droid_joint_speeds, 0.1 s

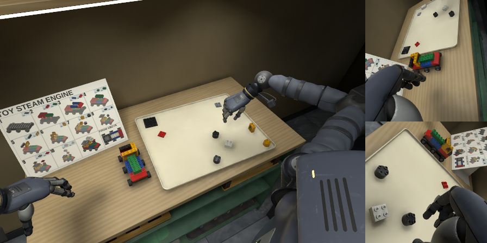R joints 72 113 -79 100 129 -60 -74, 345 -549 122, 11 -9 -99, 66 75 1, 21, tips 15 22 124, 16 72 125, 6 43 74, -10 40 66, -21 39 60. L joints 87 23 -53 56 101 -100 -57, 614 131 254, 0 0 -100, 8 100 0, 96, tips 15 12 123, 21 -106 124, 4 -106 125, -13 -107 122, -28 -104 102. Torso joints 635. Base. Camera 216 192 818, 32 -63 -71, -89 -46 2

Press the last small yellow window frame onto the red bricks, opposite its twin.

[0.16, 0.36, -0.38, -0.40, 0.27, -0.23, -0.79, 0.78, 0.000, 0.000, 0.000, 0.000, 0.000, 0.000, 0.000, 0.000, 0.000, 0.000, 0.000, 0.000, 0.000, 0.000, 0.000, 0.00, 0.00, 0.00, 0.00, 0.00, 0.00, 0.00, 0.00, 0.000, 0.000, 0.000, 0.000, 0.000, 0.000, 0.000, 0.000, 0.000, 0.000, 0.000, 0.000, 0.000, 0.000, 0.000, 0.000, 0.000, 0.000, 0.00]
